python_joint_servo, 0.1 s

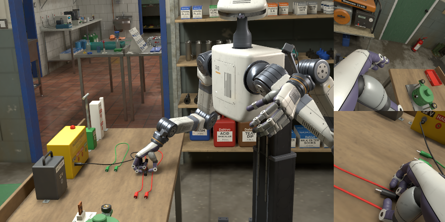R joints -12 27 -21 124 1 -63 62, 423 -162 3, 12 35 -93, 94 -33 0, 13, tips 17 27 106, 18 66 108, 6 44 74, -10 41 66, -22 39 59. L joints -33 48 90 136 79 -87 85, 326 492 426, 73 -44 -52, -46 -88 11, 96, tips 15 12 123, 21 -106 124, 4 -106 125, -13 -107 122, -28 -104 102. Torso joints 788. Base. Camera 949 1422 782, -36 -89 -29, -92 38 -4
right.servo_j([-0.209, 0.470, -0.375, 2.167, 0.021, -1.107, 1.078])
right.gripper.move(0.013)
right.move_thumb(0.017, 0.027, 0.106)
right.move_index(0.018, 0.066, 0.108)
right.move_middle(0.006, 0.044, 0.074)
right.move_ring(-0.010, 0.041, 0.066)
right.move_little(-0.022, 0.039, 0.059)
left.servo_j([-0.571, 0.832, 1.564, 2.377, 1.384, -1.522, 1.484])
left.gripper.move(0.096)
left.move_thumb(0.015, 0.012, 0.123)
left.move_index(0.021, -0.106, 0.124)
left.move_middle(0.004, -0.106, 0.125)
left.move_ring(-0.013, -0.107, 0.122)
left.move_little(-0.028, -0.104, 0.102)
torso.move(0.788)
base.move(0.000, 0.000, 0.000)

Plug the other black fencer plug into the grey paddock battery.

right.servo_j([-0.213, 0.470, -0.375, 2.160, 0.019, -1.094, 1.079])
right.move_index(0.018, 0.067, 0.108)
right.move_middle(0.006, 0.044, 0.073)
right.move_little(-0.021, 0.039, 0.060)
